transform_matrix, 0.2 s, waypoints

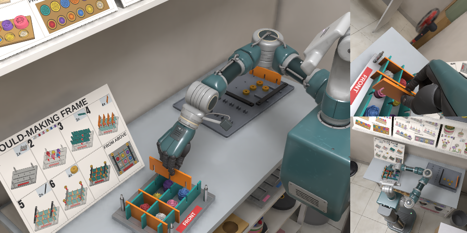R 387 195 146, 7 7 -100, -2 100 7, 0, tips 15 40 125, 16 56 125, 7 45 64, -10 43 57, -22 41 52. Base. Camera -220 868 1034, 53 -59 -61, -75 -66 -1
matrix: -0.997 -0.019 0.071 0.387 -0.015 0.997 0.069 0.195 -0.072 0.068 -0.995 0.146; gripper: 0.000; thumb: 0.015 0.040 0.125; index: 0.016 0.056 0.125; middle: 0.007 0.045 0.064; ring: -0.010 0.043 0.057; little: -0.022 0.041 0.052
base: 0.000 0.000 0.000

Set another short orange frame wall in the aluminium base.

matrix: -0.997 -0.016 0.071 0.386 -0.011 0.997 0.074 0.198 -0.072 0.073 -0.995 0.126; thumb: 0.016 0.049 0.122; index: 0.018 0.048 0.123; middle: 0.006 0.045 0.065; little: -0.021 0.041 0.052
